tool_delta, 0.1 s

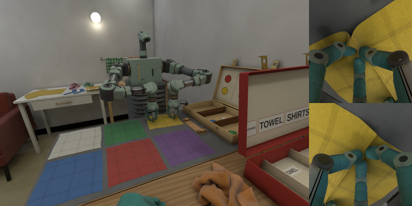R -28 469 926, 0 100 0, -24 0 97, 8, tips 0 -5 144, 12 9 146, -13 9 146. L 129 469 963, 0 100 0, 24 0 -97, 8, tips 0 6 145, 13 -9 147, -13 -9 147. Base. Camera 484, -1 34 94, 100 3 0

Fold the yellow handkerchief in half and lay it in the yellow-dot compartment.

R500501501500500500497t500505497i500499500m500499500 L500499502500500500496t500494497i501501500m500502500 B500500500
